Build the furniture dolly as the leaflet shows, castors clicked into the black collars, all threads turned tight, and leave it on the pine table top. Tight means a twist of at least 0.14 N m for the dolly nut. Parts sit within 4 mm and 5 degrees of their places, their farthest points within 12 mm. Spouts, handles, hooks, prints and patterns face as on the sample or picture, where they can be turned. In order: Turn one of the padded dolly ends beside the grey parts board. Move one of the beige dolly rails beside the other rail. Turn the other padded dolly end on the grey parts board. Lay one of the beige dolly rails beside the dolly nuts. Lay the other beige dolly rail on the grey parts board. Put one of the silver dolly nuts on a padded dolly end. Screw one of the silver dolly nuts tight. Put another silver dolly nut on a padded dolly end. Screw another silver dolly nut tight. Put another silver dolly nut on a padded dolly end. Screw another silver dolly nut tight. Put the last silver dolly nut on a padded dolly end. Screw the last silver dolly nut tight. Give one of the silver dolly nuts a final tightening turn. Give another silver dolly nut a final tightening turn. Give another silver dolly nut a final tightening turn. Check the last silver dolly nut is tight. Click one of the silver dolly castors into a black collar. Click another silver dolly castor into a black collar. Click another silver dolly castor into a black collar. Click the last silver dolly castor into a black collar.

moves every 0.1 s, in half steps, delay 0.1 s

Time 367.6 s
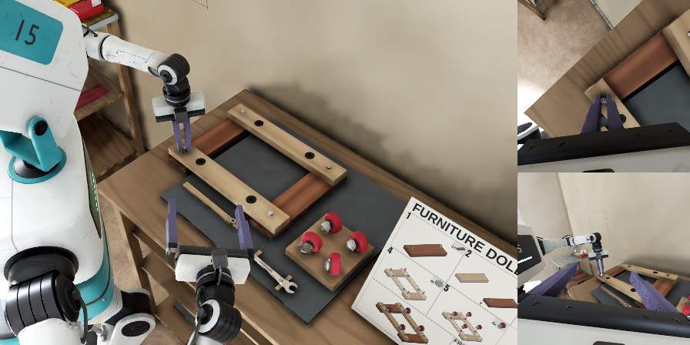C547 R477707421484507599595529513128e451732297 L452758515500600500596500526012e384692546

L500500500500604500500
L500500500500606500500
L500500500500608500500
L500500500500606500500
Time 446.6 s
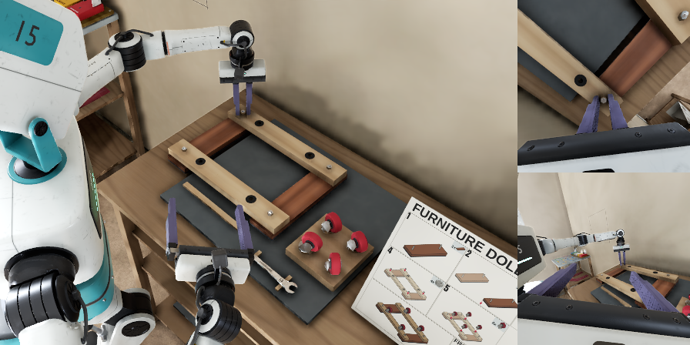C547 R477707421484507599595529513128e451732297 L492759556500600500402500481021e419693537

L500500500500392500500
L500500500500394500500e500494500
L500500500500394500500
L500500500500394500500
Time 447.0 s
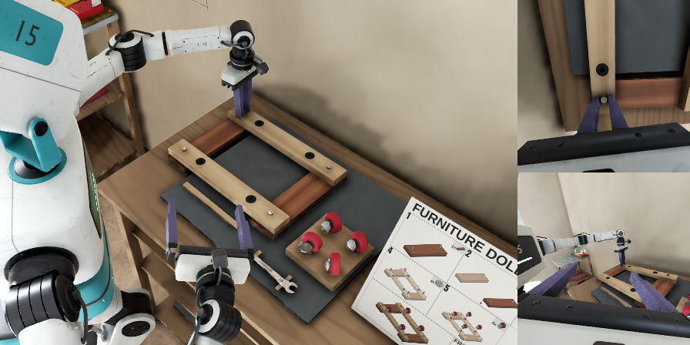C547 R477707421484507599595529513128e451732297 L492759556500600500446500416021e420692537

L500500500500394500500
L500500500500392500500
L500500500500392500500
L500500500500394500500
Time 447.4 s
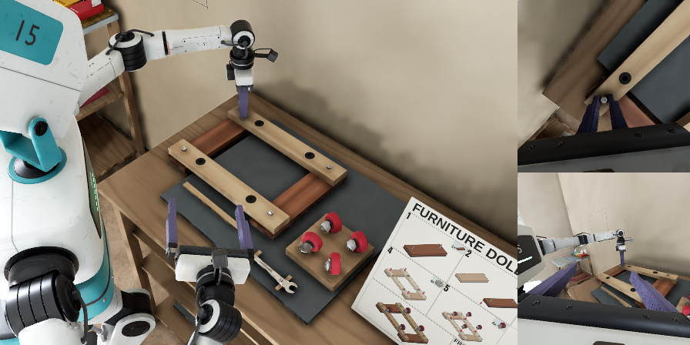C547 R477707421484507599595529513128e451732297 L492759556500600500523500403021e420692537

L500500500500394500500
L500500500500394500500
L500500500500392500500
L500500500500392500500
